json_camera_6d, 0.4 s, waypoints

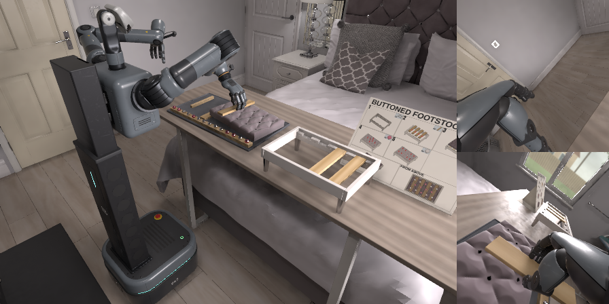R 48 -236 1480, 8 82 57, 69 37 -63, 34, tips 17 23 123, 26 73 125, 6 73 124, -15 72 121. L -405 -559 1769, 2 82 57, 46 50 -74, 96, tips 17 13 122, 29 -101 125, 6 -107 124, -18 -107 121. Base. Camera 767, -2 -83 -56
{"right": {"position": [0.048, -0.236, 1.480], "rotation": [0.720, -0.446, 0.532, 0.688, 0.366, -0.626], "gripper": 0.034, "thumb": [0.017, 0.023, 0.123], "index": [0.026, 0.073, 0.125], "middle": [0.006, 0.073, 0.124], "ring": [-0.015, 0.072, 0.121]}, "left": {"position": [-0.405, -0.559, 1.769], "rotation": [0.889, -0.272, 0.369, 0.458, 0.499, -0.736], "gripper": 0.096, "thumb": [0.017, 0.013, 0.122], "index": [0.029, -0.101, 0.125], "middle": [0.006, -0.107, 0.124], "ring": [-0.018, -0.107, 0.121]}, "base": [0.000, 0.000, 0.000]}

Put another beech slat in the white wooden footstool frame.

{"right": {"position": [0.104, -0.199, 1.410], "rotation": [0.720, -0.433, 0.542, 0.687, 0.332, -0.647], "gripper": 0.019, "thumb": [0.020, 0.052, 0.113], "index": [0.024, 0.054, 0.120], "middle": [0.006, 0.067, 0.123], "ring": [-0.015, 0.067, 0.120]}, "left": {"position": [-0.405, -0.559, 1.769], "rotation": [0.889, -0.273, 0.369, 0.458, 0.500, -0.735], "gripper": 0.096, "thumb": [0.017, 0.013, 0.122], "index": [0.029, -0.105, 0.123], "middle": [0.006, -0.107, 0.124], "ring": [-0.018, -0.107, 0.121]}, "base": [0.000, 0.000, 0.000]}
